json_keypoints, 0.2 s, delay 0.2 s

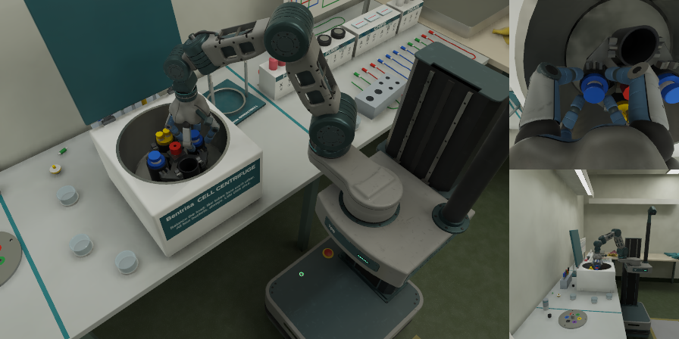R 297 -471 195, 0 0 -100, 72 -70 0, 58, tips 0 -38 157, 39 0 157, 0 39 157, -39 0 157. Base. Camera 668 302 1053, -39 -51 -77, -78 62 -1
{"arm": {"points": [297.0, -471.0, 315.5, 269.0, -444.1, 195.5, 324.7, -498.3, 195.5], "thumb": [0.0, -38.0, 157.3], "index": [38.7, 0.0, 157.3], "middle": [0.0, 38.8, 157.1], "ring": [-38.6, 0.0, 157.4]}, "base": [0.0, 0.0, 0.000]}

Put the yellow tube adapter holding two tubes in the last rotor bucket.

{"arm": {"points": [297.4, -470.6, 334.8, 269.1, -443.4, 214.8, 325.4, -498.1, 214.8], "thumb": [0.0, -38.1, 157.0], "index": [39.3, 0.0, 157.3], "middle": [0.0, 39.2, 157.0], "ring": [-39.0, 0.0, 157.3]}, "base": [0.2, 0.0, 0.000]}
